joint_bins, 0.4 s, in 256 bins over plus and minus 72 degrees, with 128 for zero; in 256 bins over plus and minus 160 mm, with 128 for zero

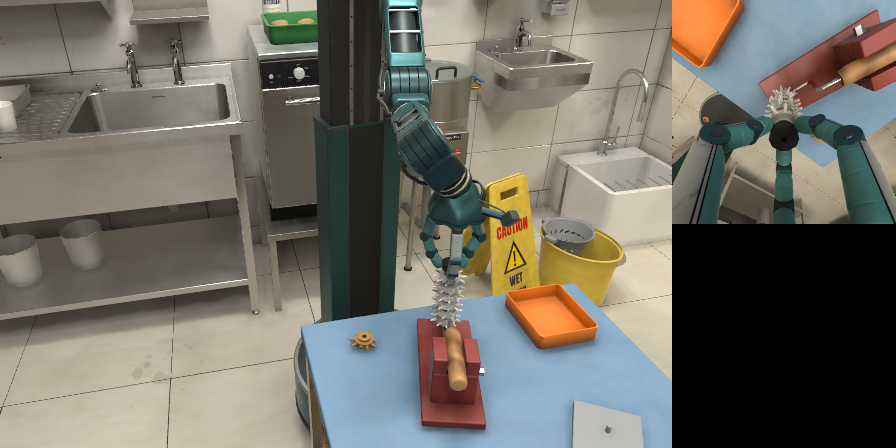R joints 23 49 48 39 -111 75, 595 -146 1031, 0 0 -100, 2 -100 0, 28, tips 0 -23 153, 20 11 153, -18 11 153. Torso joints 830. Base. Camera 1275 -638 1591, -80 33 -50, 39 92 -2

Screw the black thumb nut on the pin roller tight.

129 117 150 132 141 161 18 128 137 124 119 122 123 135 123 123 128 128 128 128
